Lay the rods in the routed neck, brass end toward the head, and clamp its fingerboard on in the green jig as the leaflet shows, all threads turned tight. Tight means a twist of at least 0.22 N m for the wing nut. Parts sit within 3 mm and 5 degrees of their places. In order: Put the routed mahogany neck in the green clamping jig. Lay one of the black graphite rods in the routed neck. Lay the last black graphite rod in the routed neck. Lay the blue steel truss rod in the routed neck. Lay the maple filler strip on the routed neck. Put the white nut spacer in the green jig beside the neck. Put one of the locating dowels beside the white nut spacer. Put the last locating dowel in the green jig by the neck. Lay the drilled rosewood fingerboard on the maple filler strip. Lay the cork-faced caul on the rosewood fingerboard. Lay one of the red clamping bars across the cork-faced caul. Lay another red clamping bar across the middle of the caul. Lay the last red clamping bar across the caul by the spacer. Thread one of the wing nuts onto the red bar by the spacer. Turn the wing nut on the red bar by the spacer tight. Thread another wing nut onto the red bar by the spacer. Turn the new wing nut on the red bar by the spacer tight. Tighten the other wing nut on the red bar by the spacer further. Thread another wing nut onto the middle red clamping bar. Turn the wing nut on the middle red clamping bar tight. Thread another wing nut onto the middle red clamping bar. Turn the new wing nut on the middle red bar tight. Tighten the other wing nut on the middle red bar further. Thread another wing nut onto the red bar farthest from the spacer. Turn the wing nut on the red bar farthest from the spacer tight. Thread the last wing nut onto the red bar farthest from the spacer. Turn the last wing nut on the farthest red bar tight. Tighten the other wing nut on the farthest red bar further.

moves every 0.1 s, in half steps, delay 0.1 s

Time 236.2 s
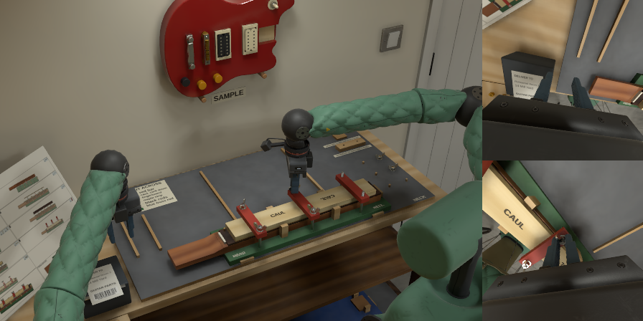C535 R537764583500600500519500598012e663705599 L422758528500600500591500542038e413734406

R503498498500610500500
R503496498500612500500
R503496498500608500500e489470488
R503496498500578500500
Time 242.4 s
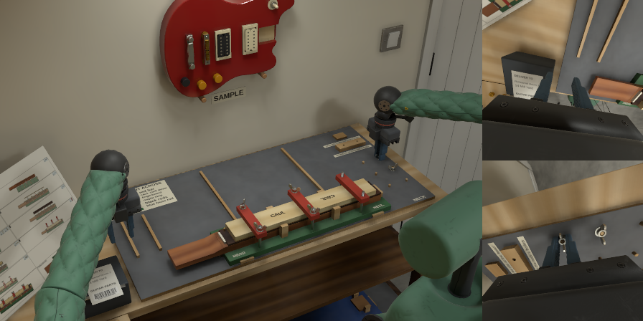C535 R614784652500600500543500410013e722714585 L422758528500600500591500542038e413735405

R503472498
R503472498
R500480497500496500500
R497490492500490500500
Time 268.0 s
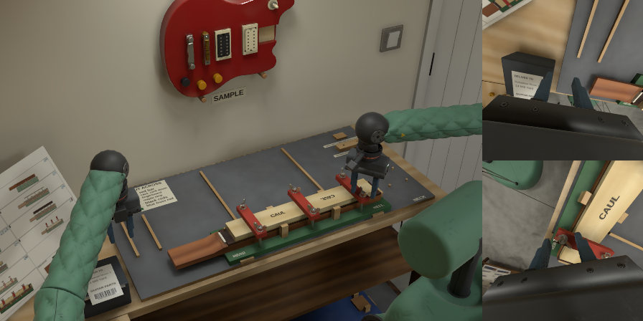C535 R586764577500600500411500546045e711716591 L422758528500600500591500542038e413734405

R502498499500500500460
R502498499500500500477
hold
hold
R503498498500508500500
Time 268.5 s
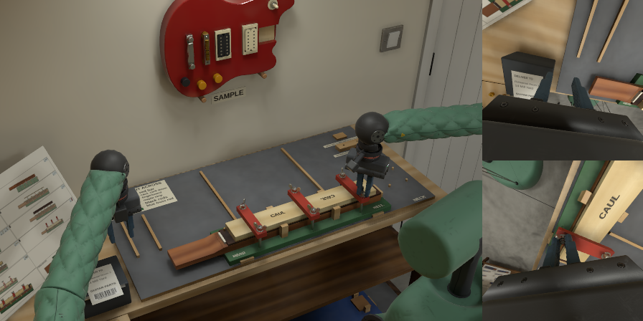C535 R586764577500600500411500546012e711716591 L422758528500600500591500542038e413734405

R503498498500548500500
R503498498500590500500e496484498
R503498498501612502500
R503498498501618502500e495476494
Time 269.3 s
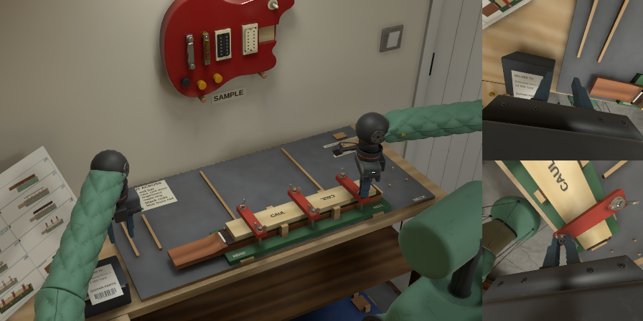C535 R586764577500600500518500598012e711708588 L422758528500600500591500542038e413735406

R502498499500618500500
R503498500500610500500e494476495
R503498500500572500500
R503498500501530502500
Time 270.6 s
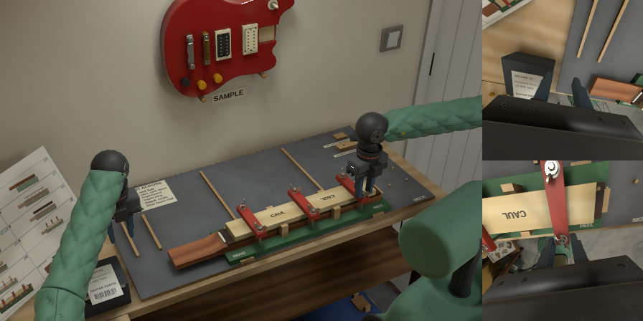C535 R586764577500600500585500552030e712703586 L422758528500600500591500542038e413734405

R502478499
R503480500
R501482504501490502500
R499486508501478502514
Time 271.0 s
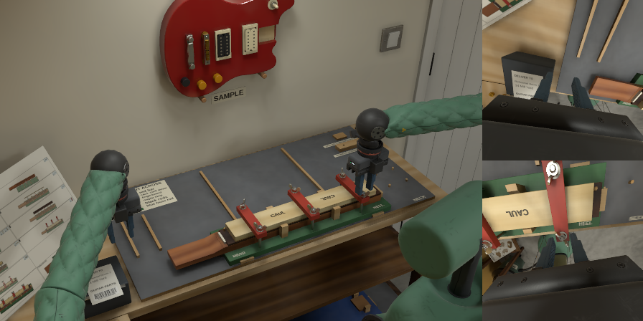C535 R586760577500600500585500553030e712702586 L422758528500600500591500542038e413734405

R494490515500460500500e484506509
R491492522500442500500e480510513
R487494530500420500500e476520518
R484496539500402500500e472528523
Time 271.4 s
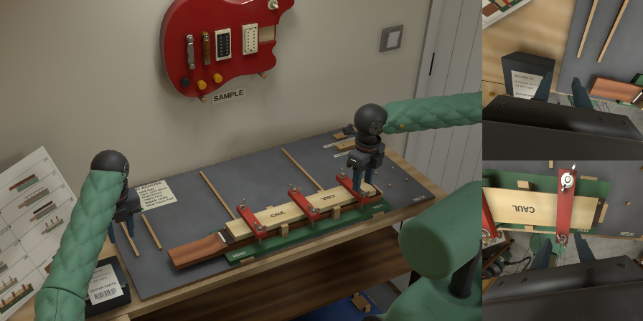C535 R584758581500600500563500578044e710704587 L422758528500600500591500542038e413734406

R483500540500394500500e472530523
R482498543500390500500e472530523
R482498543501390502500e471530522
R482498543501390502500e471528522
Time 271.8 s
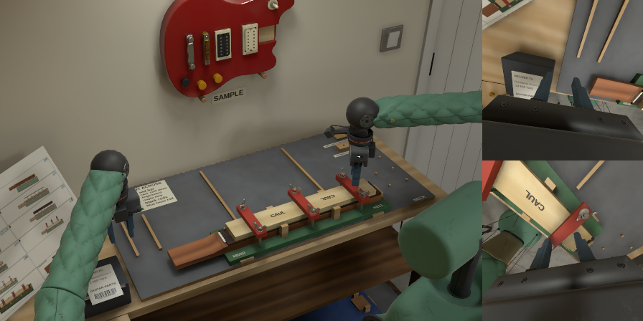C535 R580758590500600499494501600044e706709591 L422758528500600500591500542038e413735406

R484496539501396502500e470526520
R485496536500404500500e472524519
R487498530500420500500e475524516
R491498522501440502500e478516511
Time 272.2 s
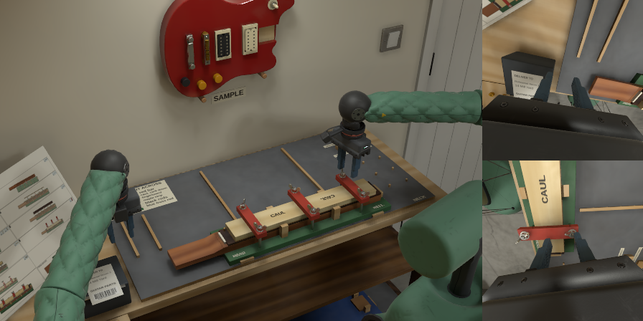C535 R576758598500600499430500572044e701713594 L422758528500600500591500542038e413734405

R495498514501460502500
R500500507502478499500
R501502502
R502504499
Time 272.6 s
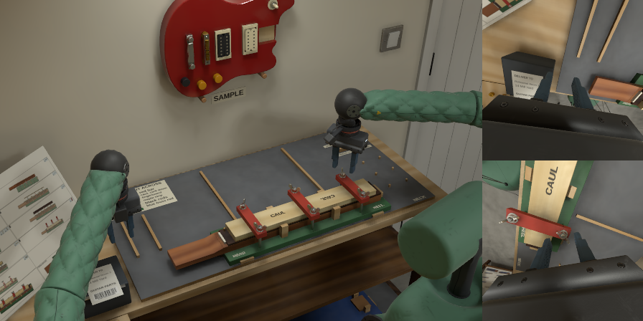C535 R575759601500600500414500552044e700715595 L422758528500600500591500542038e413735405

R502508499
R504514499
R504518499
R503520498
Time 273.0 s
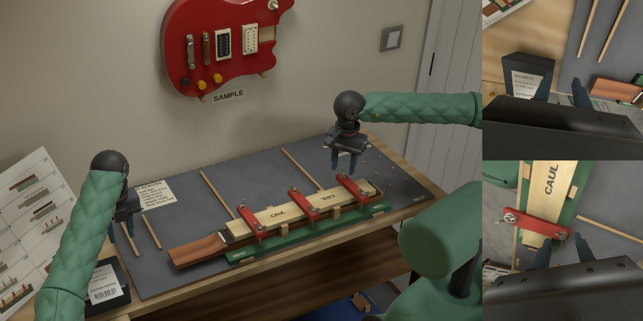C535 R575761601501600500414500552044e700716595 L422758528500600500591500542038e413735405

R502514499
R502506499500500503460
R502498499500500503460
R504496499500500500460
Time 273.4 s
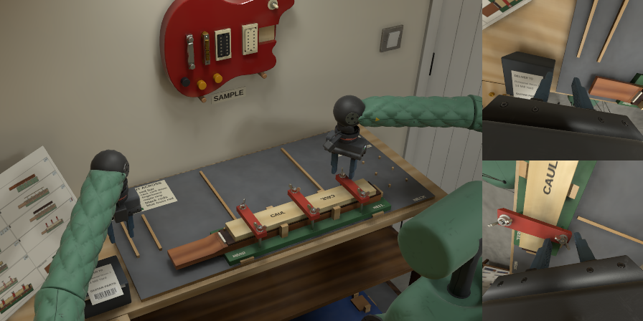C535 R574764601500600500414500552031e701717595 L422758528500600500591500542038e413735405

R503496500500500500480
hold
R504498499500526500500
R504498499500568500500e490488500
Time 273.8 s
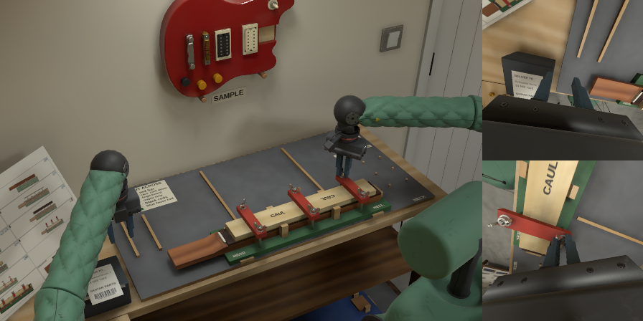C535 R574764601500600500415500553012e701717595 L422758528500600500591500542038e413735405

R504498499500600500500
R504498499500610500500
R504496499500612500500e490480497
R504496499500612500500
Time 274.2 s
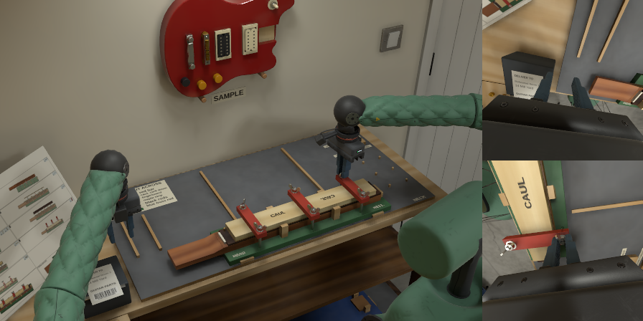C535 R574764601500600500466500594012e701713594 L422758528500600500591500542038e413735405

R504496499500614500500e490478497
R504496499500614500500
R504496499500614500500e488476497
R503496498500610500500
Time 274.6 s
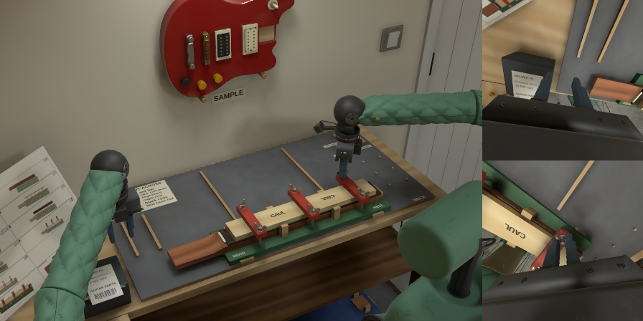C535 R574764601500600500543500591012e701709593 L422758528500600500591500542038e413734405

R503496498500612500500e489476496
R503496498500612500500
R503496498500584500500
R503496498500544500500
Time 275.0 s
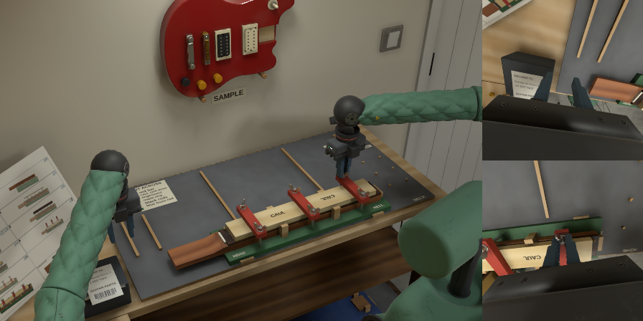C535 R574764601500600500593500537013e701704591 L422758528500600500591500542038e413735405

hold
hold
R503496498498506501517
hold
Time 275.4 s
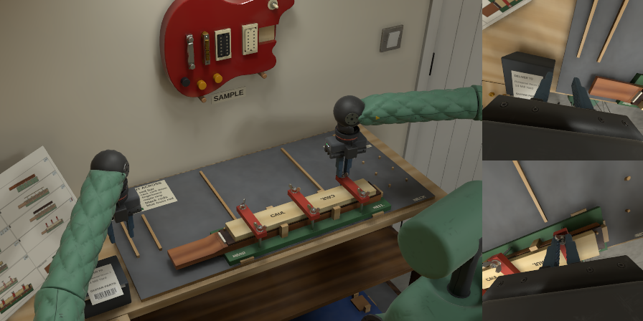C535 R574764601500600500596500528013e701704591 L422758528500600500591500542038e413735405

hold
hold
R503498500
R503492500
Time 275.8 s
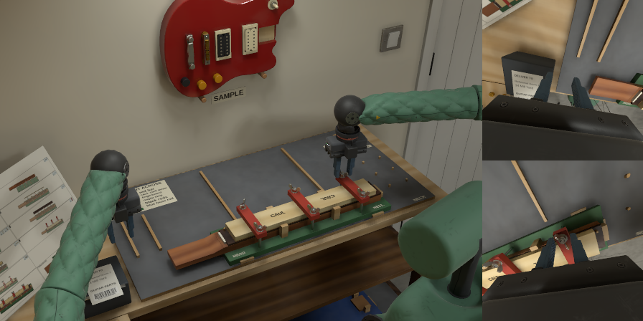C535 R574764601500600500597500526030e701704591 L422758528500600500591500542038e413735405

R504482499
R503474498e489486498
R503468498
R504462499
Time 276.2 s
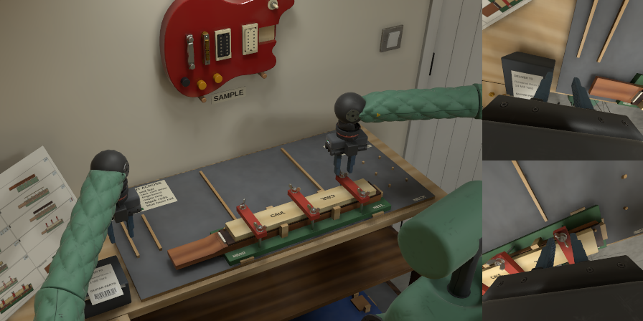C535 R575760601500600500597500526030e701702590 L422758528500600500591500542038e413734405

R511454502
R524446502
R538438504500500500530
R550448507
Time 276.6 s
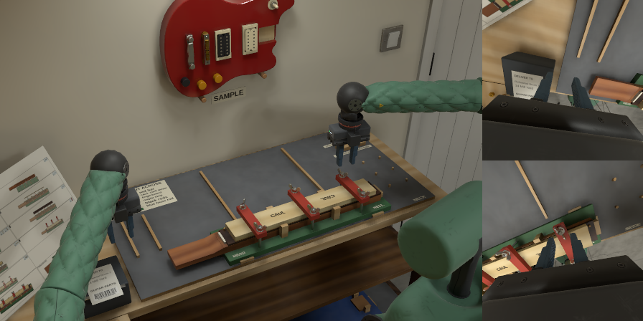C535 R577751601500600500597500525030e705699588 L422758528500600500591500542038e413734406

R562466509
R560488507e539510486
R550496507
R536498505
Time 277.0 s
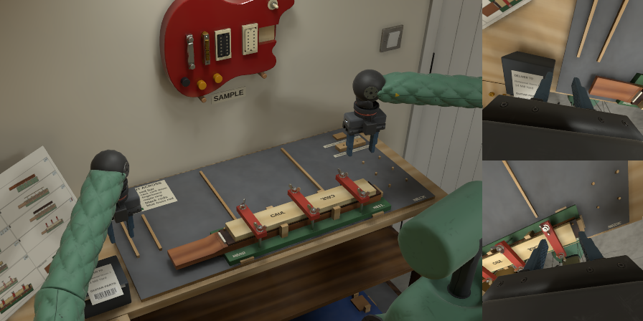C535 R588745603500600500597500526060e714701584 L422758528500600500591500542038e413735405

R524498502
R513498500
hold
hold
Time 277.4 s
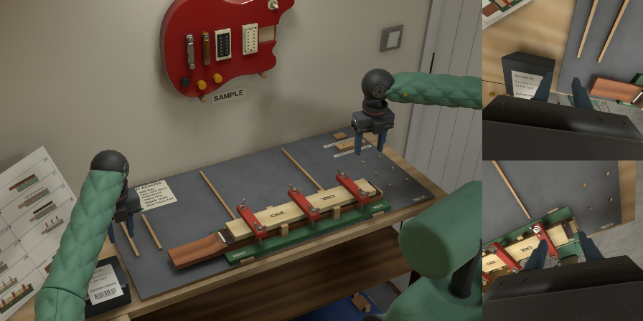C535 R592745604500600500597500526060e717702583 L422758528500600500591500542038e413735405

hold
hold
hold
hold
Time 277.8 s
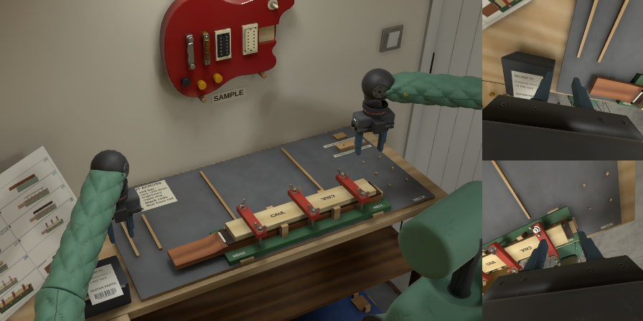C535 R592745604500600500597500526060e717702583 L422758528500600500591500542038e413735405

hold
hold
hold
hold
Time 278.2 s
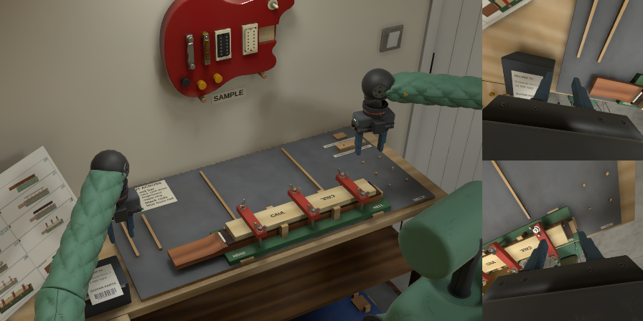C535 R592745604500600500597500526060e717702583 L422758528500600500591500542038e413735405

done
